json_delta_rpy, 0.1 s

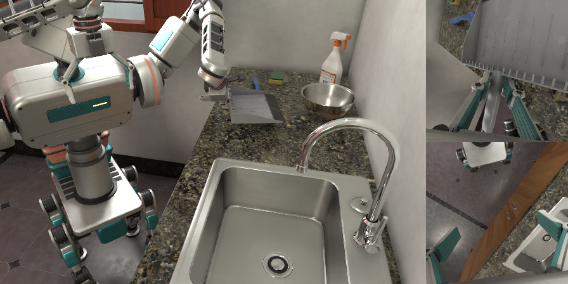R 442 27 1216, 0 0 -100, 0 100 0, 144. L 322 517 1007, -44 51 -74, 62 -42 -66, 27. Camera 1287 -164 1624, -69 45 -57, 54 84 0

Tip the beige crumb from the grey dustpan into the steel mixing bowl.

{"left": {"position": {"x": -0.3, "y": 0.0, "z": 1.3}, "grip": 0.00}}
